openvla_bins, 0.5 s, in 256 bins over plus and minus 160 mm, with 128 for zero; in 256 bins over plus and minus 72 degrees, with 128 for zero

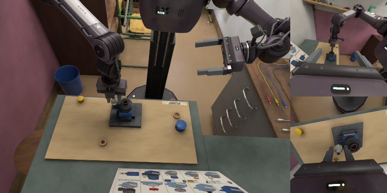R -134 16 774, -6 58 81, 99 11 -1, 34. L 179 -128 586, -97 5 25, 8 -86 50, 110. Base. Camera 783, 6 -58 -81

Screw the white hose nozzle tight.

128 128 128 133 75 54 80 128 128 128 128 128 128 255 128 128 128
